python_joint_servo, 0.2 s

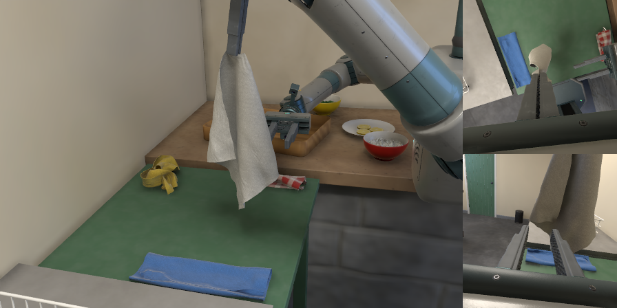R joints 72 60 -91 126 -3 24 -106, 460 -43 240, -1 100 -3, 100 1 0, 40. L joints 140 25 -101 94 -53 93 57, 528 89 504, 17 -3 -99, -18 -98 0, 2. Torso joints 747. Base. Camera 241 1066 694, 27 -88 -39, -96 -28 -4
right.servo_j([1.263, 1.048, -1.597, 2.200, -0.049, 0.413, -1.858])
right.gripper.move(0.040)
left.servo_j([2.442, 0.443, -1.760, 1.638, -0.926, 1.630, 0.990])
left.gripper.move(0.002)
torso.move(0.747)
base.move(0.000, 0.000, 0.000)

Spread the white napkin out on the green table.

left.gripper.move(0.000)
